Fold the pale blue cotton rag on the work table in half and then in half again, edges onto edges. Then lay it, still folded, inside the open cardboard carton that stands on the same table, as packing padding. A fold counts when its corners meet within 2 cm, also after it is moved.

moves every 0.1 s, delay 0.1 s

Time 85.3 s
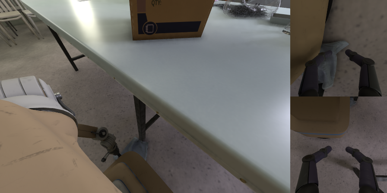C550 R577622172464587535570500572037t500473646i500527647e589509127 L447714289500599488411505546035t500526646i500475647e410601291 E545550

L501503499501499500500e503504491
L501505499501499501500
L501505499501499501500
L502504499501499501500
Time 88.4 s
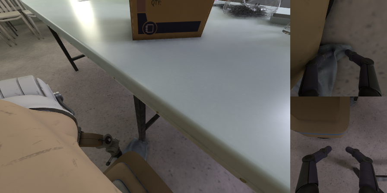C550 R577622172464587535570500572037t500473646i500527647e589509127 L450725288496599491408500540030t500523646i500476646e422607285 E545550

Li500519494
Lt500493498i500511497
L500499500t500499501i500502501
Lt500496500i500505499
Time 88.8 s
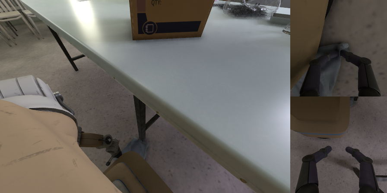C550 R577622172464587535570500572037t500473646i500527647e589509127 L449726288496599491408500540004t500512643i500491643e422608285 E545550

Lt500493498i500509497
Lt500492498
Li500510497
Lt500492497i500511496
Lt500492497
Lt500491497i500512495
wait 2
Lt500491496i500513495
hold
Lt500490496
hold
Li500513494
L496496502
L491492504501501499500i500514494
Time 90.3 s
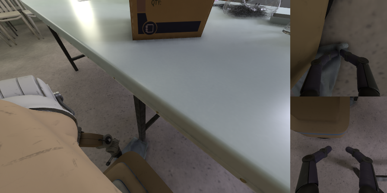C550 R577622172464587535570500572037t500473646i500527647e589509127 L449726288496599491408500540002t500511645i500492644e421607285 E545550

L485487507501503499500
L482482510502505499500
L479477511502508498500
L478474511502510498500
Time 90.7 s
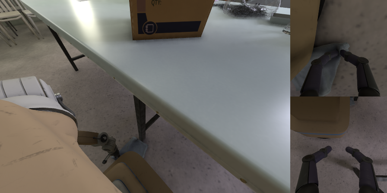C550 R577622172464587535570500572037t500473646i500527647e589509127 L443720291497600493410500545002t500511645i500492644e410602287 E545550

L476471513503512498500
L475468514503514498500t500489496
L477464512502516497500
L479461511502517496500t500489495
